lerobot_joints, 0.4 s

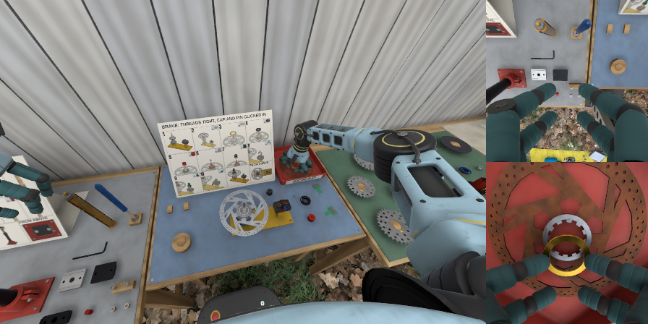R joints 79 39 -112 54 -80 62 -27, 566 -347 775, 0 0 -100, -74 -67 0, 30, tips 19 -23 109, 19 23 109, -19 19 108, -19 -19 108. L joints 148 81 -126 119 -73 105 -53, 369 351 1098, 0 0 -100, 0 -100 0, 24, tips 19 20 131, 19 -20 131, -19 -20 131, -19 20 131. Torso joints 697. Base. Camera 130 -16 1394, 64 -14 -76, -21 -98 0
{"right_j1.pos": 79.5, "right_j2.pos": 38.9, "right_j3.pos": -111.6, "right_j4.pos": 54.3, "right_j5.pos": -79.9, "right_j6.pos": 62.3, "right_j7.pos": -27.4, "right_grip.pos": 27, "right_thumb_x.pos": 18.5, "right_thumb_y.pos": -22.9, "right_thumb_z.pos": 109.2, "right_index_x.pos": 18.6, "right_index_y.pos": 23.4, "right_index_z.pos": 109.4, "right_middle_x.pos": -18.6, "right_middle_y.pos": 18.5, "right_middle_z.pos": 108.4, "right_ring_x.pos": -18.6, "right_ring_y.pos": -18.6, "right_ring_z.pos": 108.4, "left_j1.pos": 148.5, "left_j2.pos": 81.5, "left_j3.pos": -126.1, "left_j4.pos": 118.6, "left_j5.pos": -72.6, "left_j6.pos": 105.5, "left_j7.pos": -53.1, "left_grip.pos": 21, "left_thumb_x.pos": 18.6, "left_thumb_y.pos": 20.0, "left_thumb_z.pos": 131.3, "left_index_x.pos": 18.6, "left_index_y.pos": -19.7, "left_index_z.pos": 131.3, "left_middle_x.pos": -18.6, "left_middle_y.pos": -19.7, "left_middle_z.pos": 131.3, "left_ring_x.pos": -18.6, "left_ring_y.pos": 19.7, "left_ring_z.pos": 131.3, "t1.pos": 697.1, "forward.pos": 0.0, "left.pos": 0.0, "turn_left.pos": 0.0}

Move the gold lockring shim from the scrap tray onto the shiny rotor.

{"right_j1.pos": 80.1, "right_j2.pos": 39.3, "right_j3.pos": -111.5, "right_j4.pos": 55.0, "right_j5.pos": -80.0, "right_j6.pos": 62.8, "right_j7.pos": -27.2, "right_grip.pos": 13, "right_thumb_x.pos": 18.5, "right_thumb_y.pos": -17.0, "right_thumb_z.pos": 106.2, "right_index_x.pos": 18.6, "right_index_y.pos": 14.3, "right_index_z.pos": 105.4, "right_middle_x.pos": -18.6, "right_middle_y.pos": 13.3, "right_middle_z.pos": 105.5, "right_ring_x.pos": -18.6, "right_ring_y.pos": -13.5, "right_ring_z.pos": 105.5, "left_j1.pos": 148.5, "left_j2.pos": 81.5, "left_j3.pos": -126.1, "left_j4.pos": 118.6, "left_j5.pos": -72.6, "left_j6.pos": 105.5, "left_j7.pos": -53.1, "left_grip.pos": 21, "left_thumb_x.pos": 18.6, "left_thumb_y.pos": 20.1, "left_thumb_z.pos": 130.8, "left_index_x.pos": 18.6, "left_index_y.pos": -20.1, "left_index_z.pos": 131.5, "left_middle_x.pos": -18.6, "left_middle_y.pos": -20.1, "left_middle_z.pos": 131.5, "left_ring_x.pos": -18.6, "left_ring_y.pos": 20.1, "left_ring_z.pos": 131.5, "t1.pos": 697.1, "forward.pos": 0.0, "left.pos": -0.1, "turn_left.pos": 0.0}
